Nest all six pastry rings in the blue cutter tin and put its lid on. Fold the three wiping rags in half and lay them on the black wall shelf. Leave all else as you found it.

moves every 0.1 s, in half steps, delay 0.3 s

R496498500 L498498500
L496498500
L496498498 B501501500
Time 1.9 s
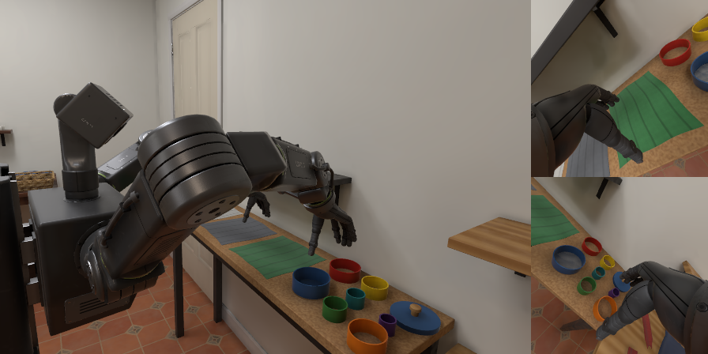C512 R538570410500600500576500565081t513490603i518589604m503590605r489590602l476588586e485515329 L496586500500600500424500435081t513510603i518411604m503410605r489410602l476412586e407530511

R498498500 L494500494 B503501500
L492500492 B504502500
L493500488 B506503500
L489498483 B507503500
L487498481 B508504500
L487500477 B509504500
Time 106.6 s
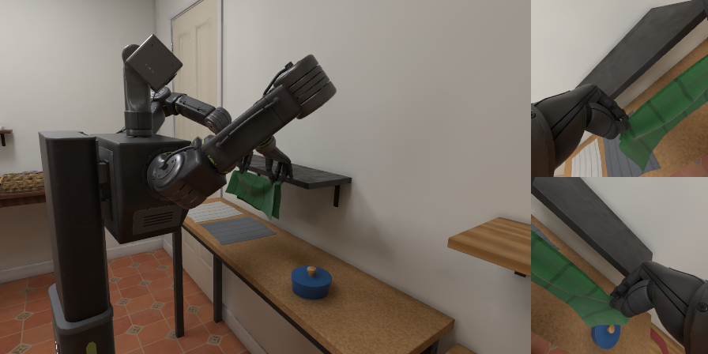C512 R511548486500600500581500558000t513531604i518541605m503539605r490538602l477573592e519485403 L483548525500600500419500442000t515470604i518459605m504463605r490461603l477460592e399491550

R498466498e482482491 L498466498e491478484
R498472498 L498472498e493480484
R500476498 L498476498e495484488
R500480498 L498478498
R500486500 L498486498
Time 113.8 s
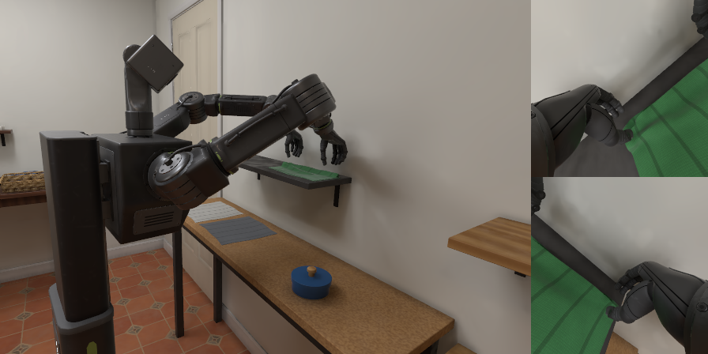C512 R556537509500600500581500558030t513518604i518561605m503561605r489561602l477562591e523492420 L528537548500600500419500442030t513482604i518439606m503439605r490439602l476437592e432496540

R471488480 L471490480
R475488483 L475490483
R479490485 L477490485
R485494489 L485492489
R490496493
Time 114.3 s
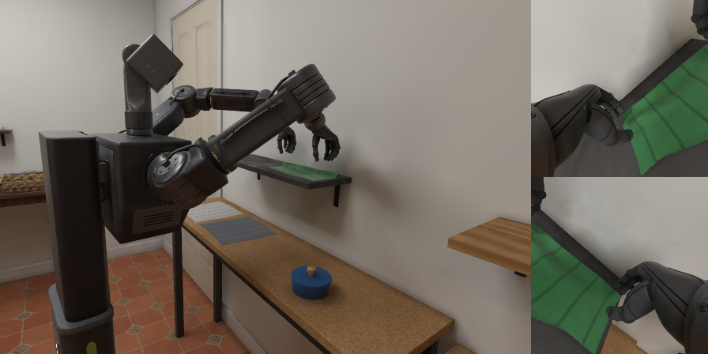C512 R548534504500600501581500558030t513518604i518561605m503561605r489561602l477562591e522489414 L520534542500600501419501441030t513482604i518439606m503439605r490439602l476437592e426491541

L496498498
hold
hold
B500502500
B500508499
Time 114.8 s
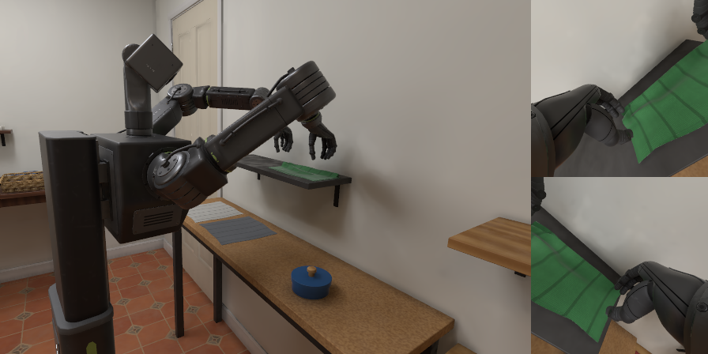C512 R545533502500600500581500558030t513518604i518561605m503561605r489561602l477562591e521488412 L518533541500600500419500442030t513482604i518439606m503439605r490439602l476437592e423490542

B500517498
B501527497
B501536496
B501544495
B500551495
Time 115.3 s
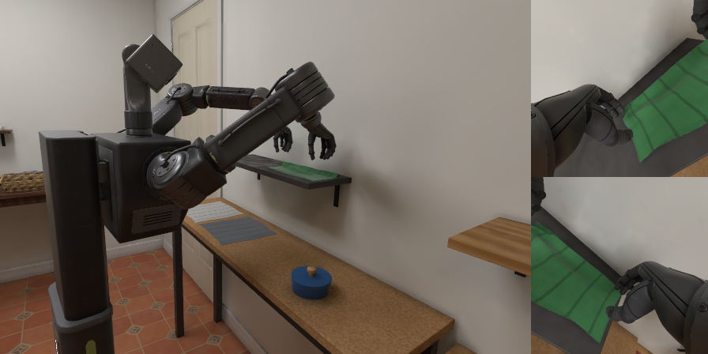C512 R544533503500600501581500558030t513518604i518561605m503561605r489561602l477562591e519488414 L517532542500600501419500442030t513482604i518439606m503439605r490439602l476437592e422490544

B501557494
B501561493
B501565493
B501568493
B502570492
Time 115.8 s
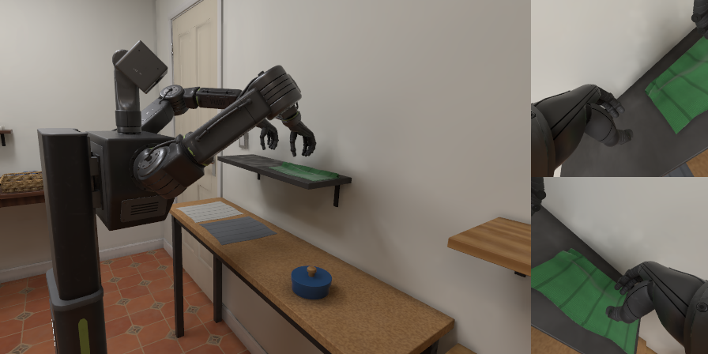C512 R530533521500600500582500557030t513518604i518561605m503561605r489561602l477562591e503488431 L503533559500600500418500443030t513482604i518439606m503439605r490439602l476437592e408490563

B502569492
B501568493
B501565493
B501561493
B501556494
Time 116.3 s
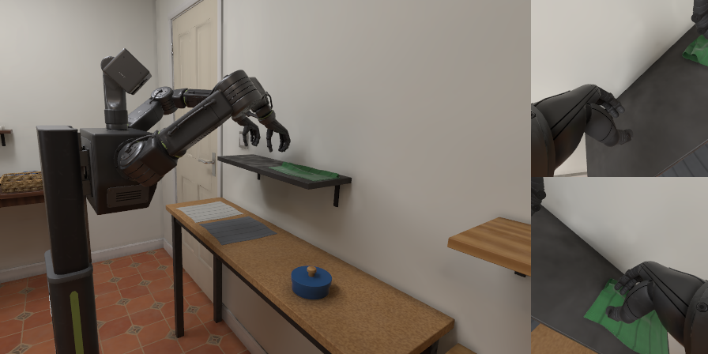C512 R509533545500600500584500554030t513518604i518561605m503561605r489561602l477562591e481488456 L483533585500600500416500446030t513482604i518439606m503439605r490439602l476437592e389490591

B501550495
B501542495
B500534496
B500526497
B500517498
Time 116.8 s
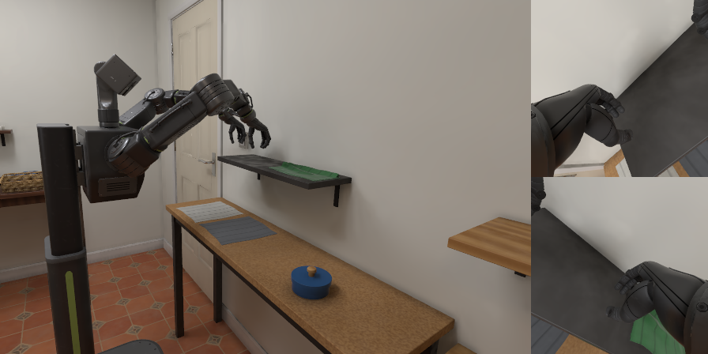C512 R492532568500600500585500552030t513518604i518561605m503561605r489561602l477562591e462488479 L467533608500600500415500448030t513482604i518439606m503439605r490439602l476437592e373490616

hold
hold
hold
R500500496
hold
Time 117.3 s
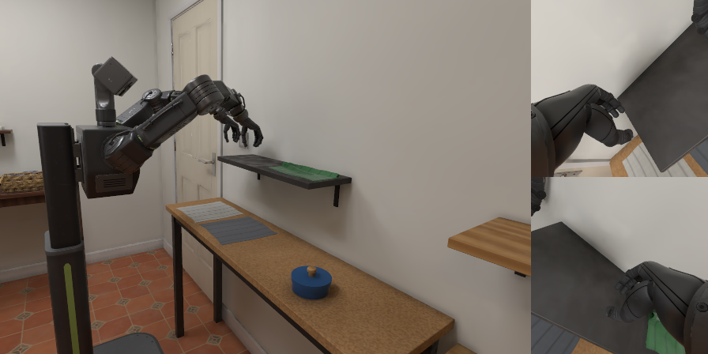C512 R485532576500600500586500551030t513518604i518561605m503561605r489561602l477562591e454488487 L461533617500600500414500448030t513482604i518439606m503439605r490439602l476437592e367490625

hold
hold
hold
hold
R488500501t500497500i500503500m500503500r500503500l500504500 L488500501t500503501i500497500m500497501r500497500l500497500
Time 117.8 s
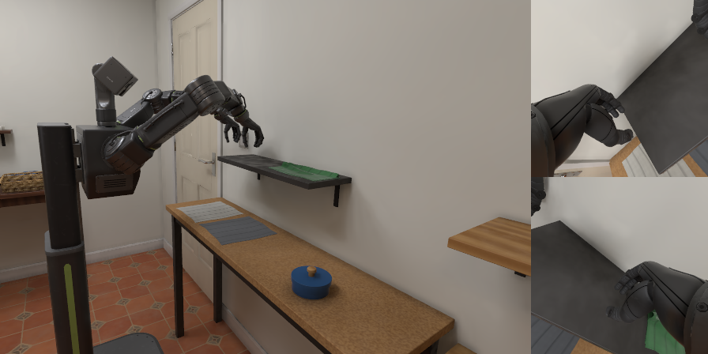C512 R486533576500600500586500551030t513518604i518561605m503561605r489561602l477562591e454488487 L461533616500600500414500448030t513482604i518439606m503439605r490439602l476437592e367490625

R476500509 L474500509
R459500516500498500500 L457500516500498500500t500502500
R447500521 L445502521
R435502527500496500500 L431502526500496500500
R426502530500496500500 L420502530
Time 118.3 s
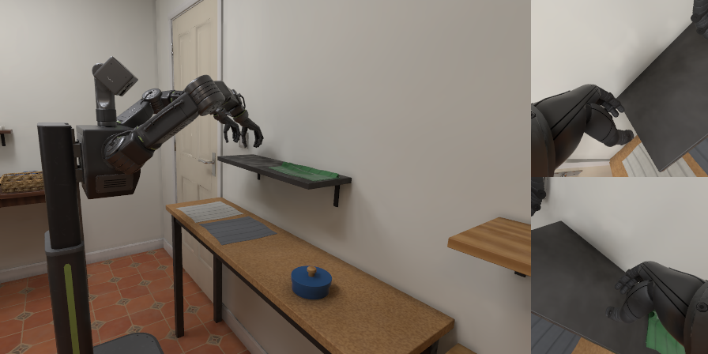C512 R484533576500600500586500551034t513516604i518563605m503563605r489563602l476566591e454488488 L459533617500600500414500448035t512485605i518437606m503437606r490437602l476435592e364490627

R416504534500496500500e480478535 L410504531500496500500e420502532
R412504535500496500500e476476541 L404506535e414506532
R408504537500496500500e472476545 L402504537500496502500
R406504537500496500500 L402504537500496502500
R406504537500496500500 L402504537500496502500
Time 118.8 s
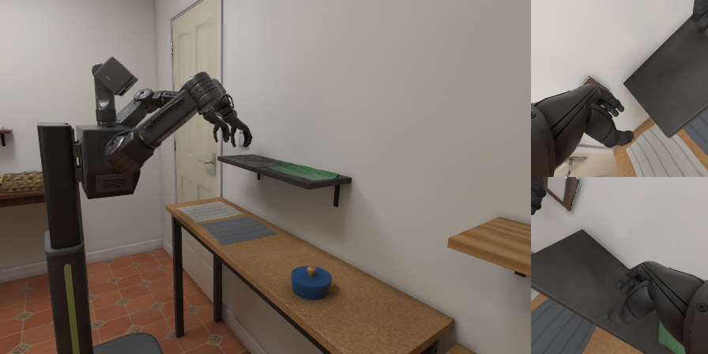C512 R471534582500600500585500553036t513515604i518564605m503564605r489564602l476566591e452485493 L446533622501600501415501447036t512485604i518436606m503436606r490436602l476435592e352490633

R406506535500494500500 L402506535500496502500
R408506535 L402504535500496502500
R410510535500496500500e465486552 L402508535500496502500
R416520536500496502500e465490554 L408516535498496502500
R422534534 L414528534
